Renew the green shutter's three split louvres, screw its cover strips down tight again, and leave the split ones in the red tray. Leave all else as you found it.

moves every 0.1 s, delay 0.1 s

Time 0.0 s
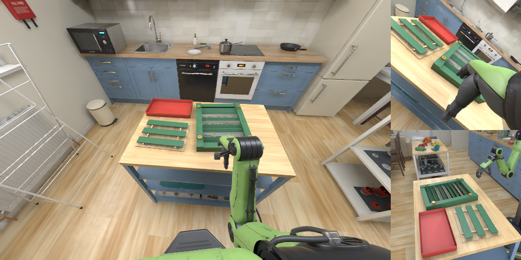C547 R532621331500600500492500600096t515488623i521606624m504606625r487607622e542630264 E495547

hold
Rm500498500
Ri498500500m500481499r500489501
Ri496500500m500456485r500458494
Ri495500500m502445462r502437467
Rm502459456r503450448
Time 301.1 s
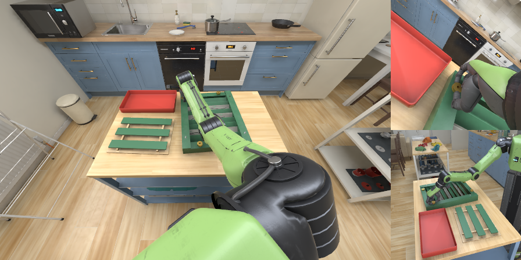C552 R483628418500600500491500600009t511530606i524564608m507544574r490541567e517596329 E465552

Rt498508498
Rt500506499
Rt499503499i501499499
Rt497498500i503502500
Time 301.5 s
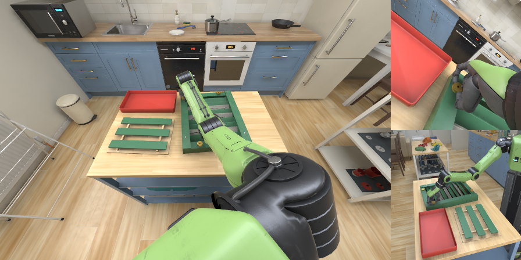C552 R483629418500600500491500600005t506533606i528560607m507544574r490541567e517596329 E465552

Rt496496500i504504500
Rt499496500i501505500
Rt506496500i495506500
Rt511496500i489506500
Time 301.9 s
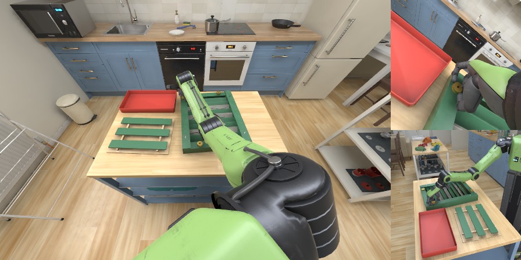C552 R483629418500600500491500600011t504529606i531565607m507544574r490541567e517595329 E465552

Rt512497500i488504500
Rt498500500i501499500
Rt501498501i499500501m500499500
Rt503498500i496501500r500499500
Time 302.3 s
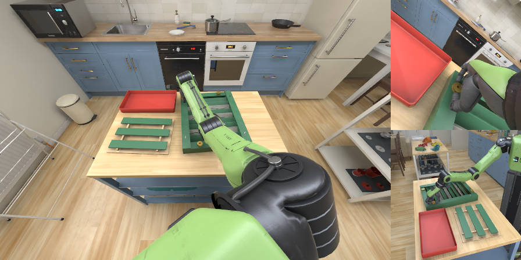C552 R483629418500600500491500600016t512526606i523569608m507544574r490541567e517595329 E465552

Rt506500500i494499500
Rt504505500i497495500
hold
Ri500495500
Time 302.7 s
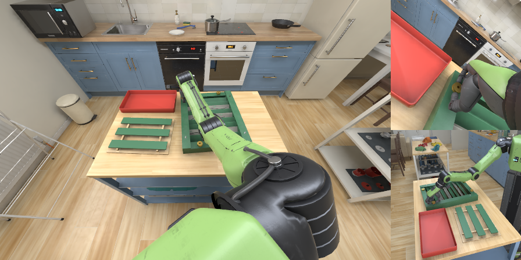C552 R483629418500600500491500600013t517527606i517567608m507543574r490540567e517595329 E465552

Rt500501500i500499499
Rt500499499i501497498m500500499r500500499
Rt500501499i501496498m500500497r500500497
Rt500501499
Rt500503499i500495499m500500497r500500497
Rm500500497r500500497
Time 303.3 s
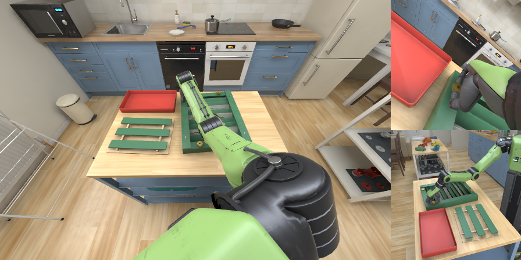C552 R483629418500600500491500600011t518529606i518565607m507543572r490540564e517595329 E465552

Rm500500497r500500497
Rm500500497r500500497
Rm500500497r500500497
Ri501495498m500500497r500501498
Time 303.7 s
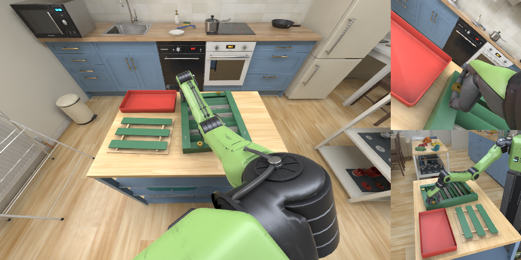C552 R483629418500600500491500600010t518529606i517564608m507544568r490540560e517595329 E465552

hold
Rm500501498r500501499
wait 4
Rt500503499i500497499m500500501r500500501
Rt500499500i500503500m500500502r500500502
Rt500497500i500505500m500500503r500499503
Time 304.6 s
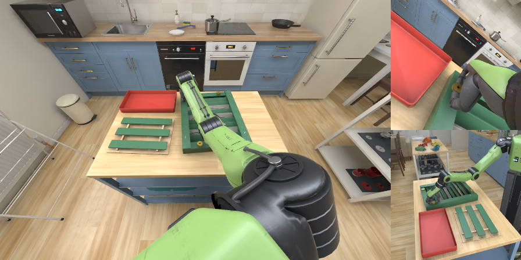C552 R483629418500600500491500600011t518529606i517565608m507544565r490541559e517595329 E465552

Rm500500503
Rr500500502
Rm500500502r500500502
hold
Rt500502500i500497500m500500502
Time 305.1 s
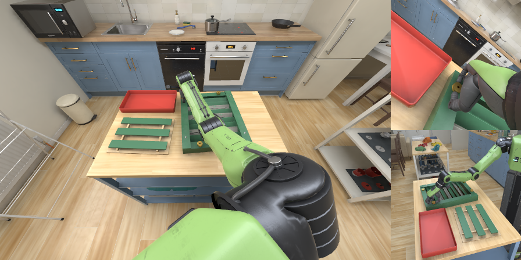C552 R483629418500600500491500600016t518526606i517569608m507544569r490541562e517595329 E465552

Rt500505499i500494499r500500501
Rt500507498i501491498
Rt499506498i501493498r500500501
Ri502494499m500500501
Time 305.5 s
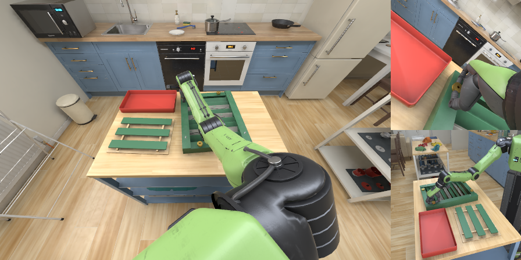C552 R483629418500600500491500600011t518529606i518565608m507544570r490541563e517595329 E465552

Rt498506499r500500501
Rt497506498i504494498
Rt496506498
Rt495507498i504493498
